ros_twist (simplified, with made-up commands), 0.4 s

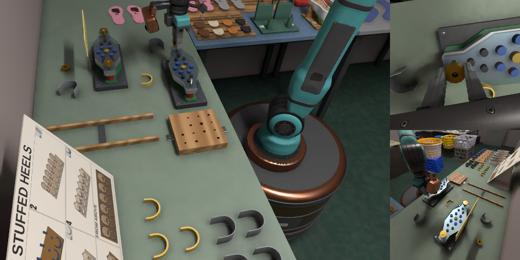R 288 -394 868, 0 0 -100, 42 91 0, 27. Camera 1024 349 1512, -53 -44 -72, -70 72 7

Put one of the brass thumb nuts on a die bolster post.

twist: {linear: {x: -0.001, y: 0.001, z: 0.000}, angular: {x: 0.00, y: 0.01, z: -1.43}}
gripper: {position: 0.014}
